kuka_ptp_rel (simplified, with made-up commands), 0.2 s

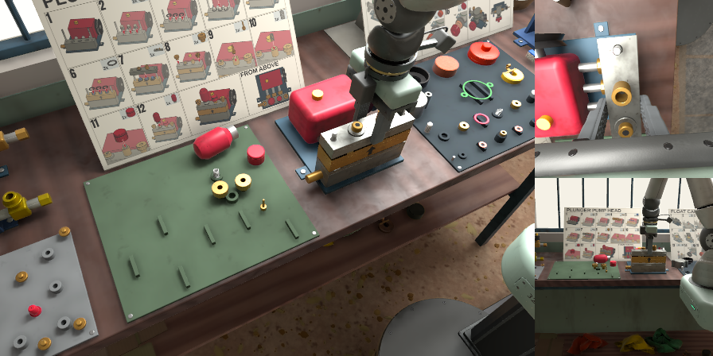R joints 34 19 -34 126 17 39 -80, 211 -355 104, 0 0 -100, 1 100 0, 40. Torso joints 530. Camera 587 5 621, -28 -53 -80, -89 45 1

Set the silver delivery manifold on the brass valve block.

PTP_REL {A1 0.02, A2 0.02, A3 -0.01, A4 0.00, A5 0.03, A6 -0.01, A7 -0.05}
GRIP(31.2)
